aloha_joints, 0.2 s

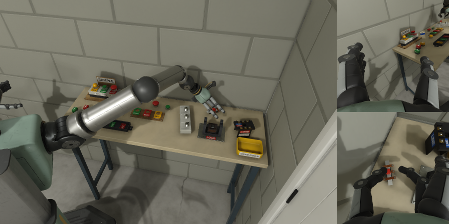R joints 14 119 -53 74 -51 -8 -104, 206 -960 986, -12 -71 -70, -99 13 3, 25, tips 0 -22 145, 23 93 137, 0 21 146, -23 94 136. L joints 21 40 -6 130 -52 3 141, 506 54 1072, 41 -91 -7, -88 -37 -31, 126, tips 0 76 145, 23 -74 147, 0 -74 147, -23 -74 147. Torso joints 636. Base. Camera -627 -415 1853, 68 -23 -70, -31 -95 0
[0.371, 0.705, -0.100, 2.276, -0.915, 0.046, 2.465, 1.00, 0.000, 0.076, 0.145, 0.023, -0.074, 0.147, 0.000, -0.074, 0.147, -0.023, -0.074, 0.147, 0.239, 2.085, -0.925, 1.296, -0.892, -0.133, -1.807, 0.20, 0.000, -0.022, 0.145, 0.023, 0.093, 0.137, 0.000, 0.021, 0.146, -0.023, 0.094, 0.136, 0.636, 0.000, 0.000, 0.000]

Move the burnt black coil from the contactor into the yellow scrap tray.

[0.371, 0.705, -0.101, 2.276, -0.916, 0.045, 2.465, 1.00, 0.000, 0.076, 0.145, 0.023, -0.074, 0.147, 0.000, -0.074, 0.147, -0.023, -0.074, 0.147, 0.273, 2.143, -0.944, 1.366, -1.002, -0.136, -1.680, 0.38, 0.000, -0.034, 0.145, 0.023, 0.101, 0.131, 0.000, 0.033, 0.146, -0.023, 0.102, 0.130, 0.636, 0.000, 0.000, 0.000]
